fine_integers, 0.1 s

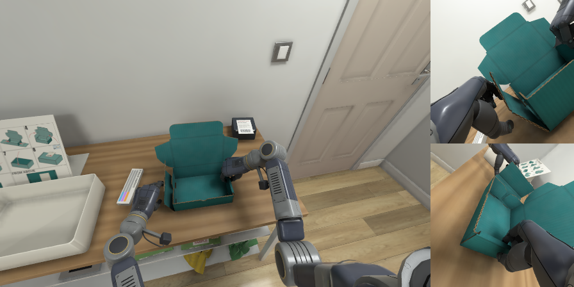R 525 -106 45, 17 8 -98, 15 98 10, 0, tips 12 40 123, 17 57 123, 7 45 62, -10 43 56, -22 41 51. L 480 159 69, 64 -10 -77, -75 18 -64, 30, tips 14 -15 124, 15 -77 126, 6 -43 74, -10 -40 66, -21 -39 60. Base. Camera 112 -9 658, 72 -7 -69, -10 -99 0
52513,-10553,4526,2377,29652,1348,0,1222,4033,12301,1740,5724,12342,680,4511,6233,-1012,4274,5596,-2172,4139,5086,48045,15917,6885,-16206,20149,-6995,2997,1442,-1529,12413,1512,-7714,12564,634,-4337,7403,-963,-4045,6640,-2107,-3875,5990,0,0,0

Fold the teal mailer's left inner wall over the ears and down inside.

52540,-10478,3765,2361,29732,1283,0,1906,7113,10707,2061,3243,11052,677,4497,6282,-1054,4226,5564,-2127,4140,5075,48378,15084,7066,-14974,21616,-7116,3019,1450,-1540,12415,1503,-7768,12593,636,-4351,7373,-965,-4050,6639,-2084,-3869,5994,-1,0,-2
